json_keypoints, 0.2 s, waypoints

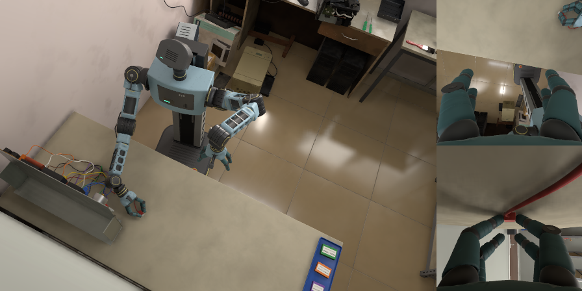R 667 -13 28, 36 74 -57, -90 43 0, 16, tips 18 -15 131, 19 17 131, -19 17 131, -19 -16 131. L 455 300 460, 0 0 -100, 0 -100 0, 112, tips 19 66 131, 19 -66 131, -19 -66 131, -19 66 131. Base. Camera 1040 372 1730, -46 -5 -89, -27 96 8
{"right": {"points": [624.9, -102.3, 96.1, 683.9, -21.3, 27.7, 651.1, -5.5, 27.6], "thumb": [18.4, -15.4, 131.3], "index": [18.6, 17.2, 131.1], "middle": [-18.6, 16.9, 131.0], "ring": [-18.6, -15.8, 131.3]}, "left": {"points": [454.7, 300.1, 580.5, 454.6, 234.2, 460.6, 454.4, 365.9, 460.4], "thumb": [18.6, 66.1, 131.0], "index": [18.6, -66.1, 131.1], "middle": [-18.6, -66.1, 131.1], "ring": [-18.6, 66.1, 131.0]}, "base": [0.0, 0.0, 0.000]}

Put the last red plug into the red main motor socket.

{"right": {"points": [624.1, -101.7, 94.7, 681.7, -20.4, 25.9, 652.0, -6.1, 25.9], "thumb": [18.4, -14.4, 131.3], "index": [18.6, 16.2, 131.1], "middle": [-18.6, 11.9, 131.0], "ring": [-18.6, -9.8, 131.3]}, "left": {"points": [454.3, 300.1, 580.7, 454.2, 234.1, 460.7, 454.0, 365.8, 460.6]}}
